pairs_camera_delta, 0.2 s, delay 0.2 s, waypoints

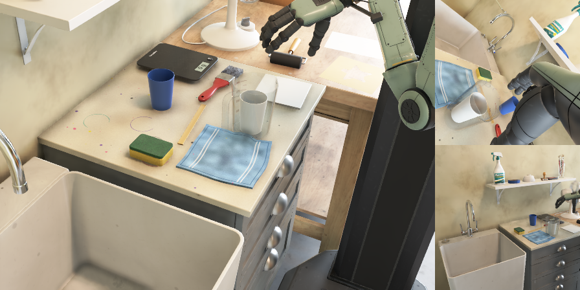R 187 -244 1392, -39 66 64, -86 0 -52, 115, tips 20 -13 147, 27 125 149, 5 125 149, -16 126 145. Camera 867, 5 -80 -60

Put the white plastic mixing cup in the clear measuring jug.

done
